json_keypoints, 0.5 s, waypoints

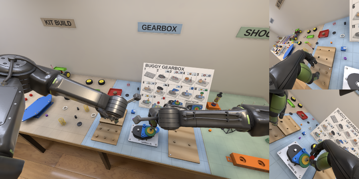R 445 -2 115, -1 0 -100, 96 27 -1, 10, tips 15 34 124, 24 59 125, 6 59 125, -10 42 56, -22 42 51. L 430 194 128, 0 -2 -100, -68 -73 2, 27, tips 15 -26 124, 24 -68 125, 6 -68 125, -10 -40 66, -22 -39 59. Base. Camera 107 18 625, 74 16 -65, 21 -98 0
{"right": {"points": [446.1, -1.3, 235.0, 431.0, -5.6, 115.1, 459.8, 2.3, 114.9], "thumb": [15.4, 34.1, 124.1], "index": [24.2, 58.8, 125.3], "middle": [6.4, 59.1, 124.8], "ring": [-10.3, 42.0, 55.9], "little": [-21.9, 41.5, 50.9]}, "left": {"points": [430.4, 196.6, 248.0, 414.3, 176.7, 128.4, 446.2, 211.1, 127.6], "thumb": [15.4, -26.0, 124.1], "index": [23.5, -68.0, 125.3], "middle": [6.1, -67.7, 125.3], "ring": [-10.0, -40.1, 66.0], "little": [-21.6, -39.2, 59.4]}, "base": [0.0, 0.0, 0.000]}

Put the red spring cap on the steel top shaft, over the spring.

{"right": {"points": [442.0, 1.6, 230.8, 431.6, -1.3, 110.9, 450.9, 4.0, 110.8], "thumb": [18.1, 47.1, 120.0], "index": [22.1, 52.7, 122.8], "middle": [6.2, 53.8, 122.7], "ring": [-10.6, 42.0, 55.8], "little": [-21.4, 41.5, 50.7]}, "left": {"points": [430.5, 196.6, 247.9, 414.5, 176.9, 128.3, 446.2, 211.2, 127.5], "thumb": [15.8, -26.2, 124.1], "index": [23.6, -67.9, 125.3], "middle": [6.1, -67.6, 125.4], "ring": [-10.0, -40.1, 65.8], "little": [-21.4, -39.3, 59.4]}}
